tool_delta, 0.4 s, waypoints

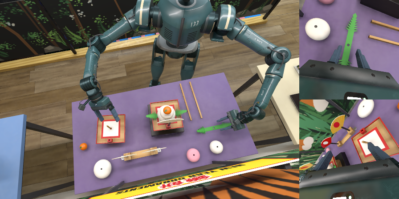R -232 804 196, 33 69 -64, -83 54 14, 110. L 409 971 195, -58 81 -13, -22 0 97, 44. Base. Camera 1020, -2 94 35, 100 3 0

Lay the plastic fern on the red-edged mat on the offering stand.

R557460523472494453500 L500500500 B500500500
